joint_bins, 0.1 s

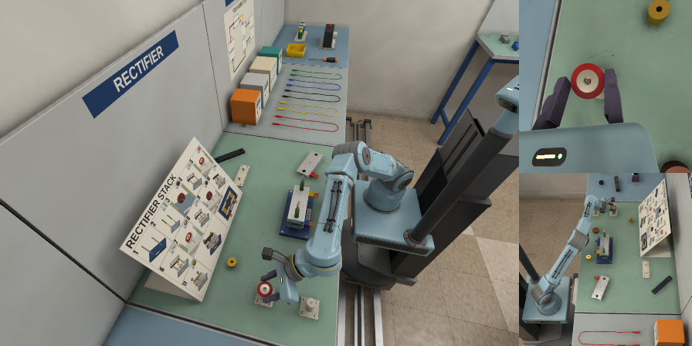R joints -39 48 47 70 -107 73 -115, 483 590 948, 72 25 -64, 33 -94 0, 46. Torso joints 359. Base. Camera 412 861 1684, 19 -66 -73, -97 -24 -3

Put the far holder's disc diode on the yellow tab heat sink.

128 128 128 128 128 128 128 22 128 128 128 128
